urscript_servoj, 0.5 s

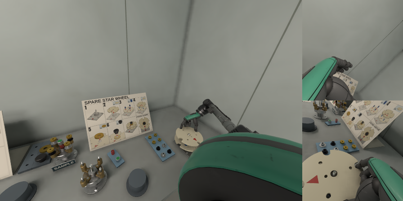R joints -5 68 32 48 99 -100 -70, 277 -647 926, -18 29 -94, 87 50 -1, 46, tips 15 6 124, 16 91 124, 6 45 62, -10 43 56, -22 42 51. L joints 36 24 4 112 99 -66 48, 461 109 1292, -24 -97 1, -95 24 -19, 96, tips 15 12 123, 21 -106 124, 4 -106 125, -13 -107 122, -28 -104 102. Torso joints 297. Base. Head -46 22. Camera 99 -67 1386, 62 -67 -41, -71 -70 5
servoj([-0.0943, 1.1804, 0.5664, 0.8355, 1.7230, -1.7467, -1.2228]) # right
rq_move(132) # right
set_thumb([0.015, 0.006, 0.124]) # right
set_index([0.016, 0.091, 0.124]) # right
set_middle([0.006, 0.045, 0.062]) # right
set_ring([-0.010, 0.043, 0.056]) # right
set_little([-0.022, 0.042, 0.051]) # right
servoj([0.6241, 0.4104, 0.0749, 1.9625, 1.7216, -1.1521, 0.8311]) # left
rq_move(0) # left
set_thumb([0.015, 0.012, 0.123]) # left
set_index([0.021, -0.106, 0.124]) # left
set_middle([0.004, -0.106, 0.125]) # left
set_ring([-0.013, -0.107, 0.122]) # left
set_little([-0.028, -0.104, 0.102]) # left
set_torso([0.297])
set_base([0.000, 0.000, 0.0000])
set_head([-0.7977, 0.3770])

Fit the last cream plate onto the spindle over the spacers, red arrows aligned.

servoj([-0.0780, 1.1830, 0.5473, 0.8186, 1.7228, -1.7463, -1.2326]) # right
rq_move(172) # right
set_thumb([0.021, 0.049, 0.115]) # right
set_index([0.020, 0.042, 0.114]) # right
set_ring([-0.010, 0.043, 0.055]) # right
set_little([-0.021, 0.041, 0.051]) # right
set_base([0.000, 0.000, -0.0001])
